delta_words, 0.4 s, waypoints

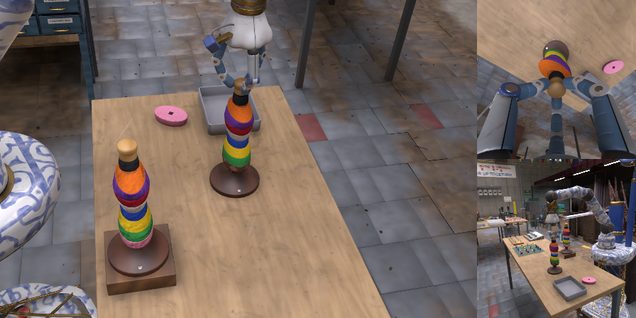R 38 554 831, -1 100 0, -33 -1 94, 23, tips 0 -20 145, 17 9 145, -17 10 146. Base. Camera 1610, 4 67 74, 100 -6 0

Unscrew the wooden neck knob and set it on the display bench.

R right 1 up 1 tipaway 1 ccw 55 close 15t500509496i486494493m514491492 B500500500
